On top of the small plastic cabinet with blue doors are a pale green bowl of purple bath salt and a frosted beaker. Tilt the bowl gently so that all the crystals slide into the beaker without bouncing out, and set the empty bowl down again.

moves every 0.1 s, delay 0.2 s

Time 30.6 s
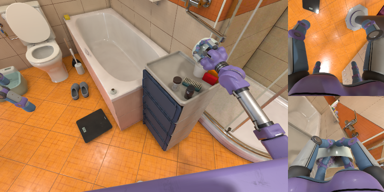C552 R582605425474498597595485526008t500485674i512499673m498512673r489500672 L399571295500600500599500514195t500610679i610500679m500390679r390500679

Rt493519487
Rt493519487
R501498499t493519487
R501498499502500499500t493519487
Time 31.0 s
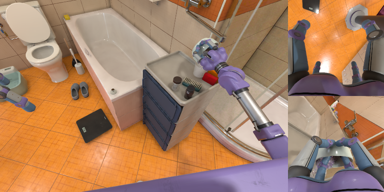C552 R582605425474497597596485525008t500485674i512499673m498512673r489500672 L399571295500600500599500514195t500610679i610500679m500390679r390500679

Rt493519486
Rt493519487
Rt493519487
R500499499502500500500t493519487
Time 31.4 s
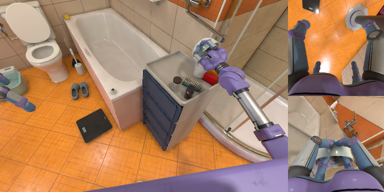C552 R582605425474497596596485525008t500485674i512499673m498512673r489500672 L399571295500600500599500514195t500610679i610500679m500390679r390500679

Rt493519487
R500498499t493519487
R500498499t493519487
Rt493519487i475510481
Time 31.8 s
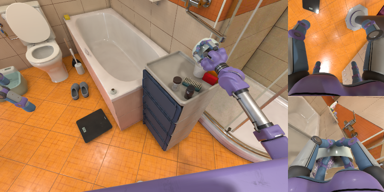C552 R582605424474496596596486525008t500485674i512499673m498512673r489500672 L399571295500600500599500514195t500610679i610500679m500390679r390500679

R500499499502500500500t493519487
Rt493519487
R501498499t493519487
Rt493519487
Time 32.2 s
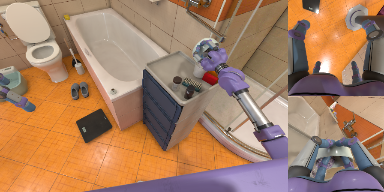C552 R582605424474495596596486525008t500485674i512499673m498512673r489500672 L399571295500600500599500514195t500610679i610500679m500390679r390500679

R500498499t493519487
R500499499502500499500t493519487
Rt493519487
R500498499502500500500t493519487
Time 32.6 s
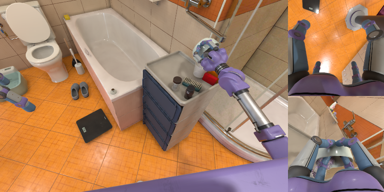C552 R583605424474495596596486525008t500485674i512499673m498512673r489500672 L399571295500600500599500514195t500610679i610500679m500390679r390500679

R500498499t493519487
Rt493519487
R500499499t493519487
Rt493519487
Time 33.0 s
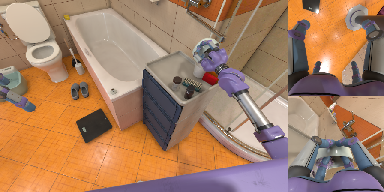C552 R583605424474494596596486525008t500485674i512499673m498512673r489500672 L399571295500600500599500514195t500610679i610500679m500390679r390500679

R500498499502500500500t493519487
Rt493519487r530493475
Rt493519487
R500498499t493519487
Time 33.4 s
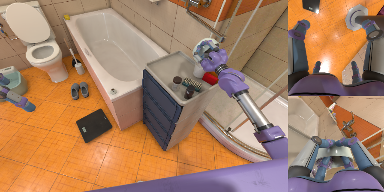C552 R583605424474493596596487525008t500485674i512499673m498512673r489500672 L399571295500600500599500514195t500610679i610500679m500390679r390500679

Rt493519487
R500498499502500499500t493519487
R500499499t493519487
R501499499502500500500t493519487
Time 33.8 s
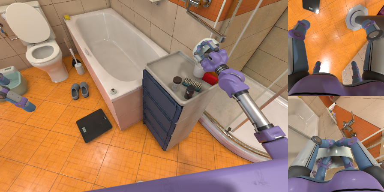C552 R583605423474493596596487525008t500485674i512499673m498512673r489500672 L399571295500600500599500514195t500610679i610500679m500390679r390500679

Rt493519487
R500498499t493519487
Rt493519487
R500498498t493519487
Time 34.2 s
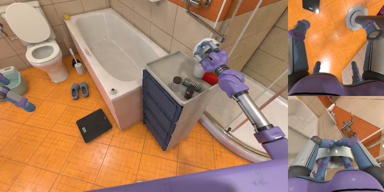C552 R583605423474491596596487525008t500485674i512499673m498512673r489500672 L399571295500600500599500514195t500610679i610500679m500390679r390500679

Rt493519487
R500499499t493519487
Rt493519487
Rt493519487
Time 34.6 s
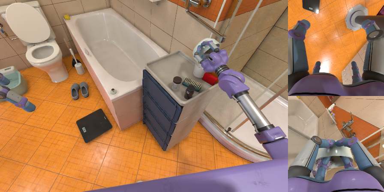C552 R583605423474491596596487525008t500485674i512499673m498512673r489500672 L399571295500600500599500514195t500610679i610500679m500390679r390500679

Rt493519487
Rt493519487
Rt493519487
Rt493519487
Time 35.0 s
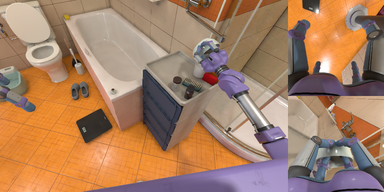C552 R583605423474491596596487525008t500485674i512499673m498512673r489500672 L399571295500600500599500514195t500610679i610500679m500390679r390500679

Rt493519487
Rt493519487
Rt493519487
Rt493519487
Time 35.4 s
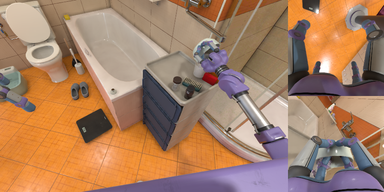C552 R583605423474491596596487525008t500485674i512499673m498512673r489500672 L399571295500600500599500514195t500610679i610500679m500390679r390500679

Rt493519487
Rt493519487
Rt493519487
Rt493519487
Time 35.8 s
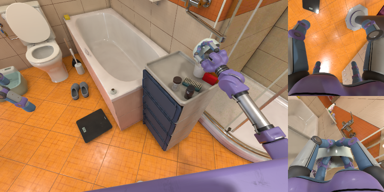C552 R583605423474491596596487525008t500485674i512499673m498512673r489500672 L399571295500600500599500514195t500610679i610500679m500390679r390500679

Rt493519487
Rt493519487
Rt493519487
Rt493519487
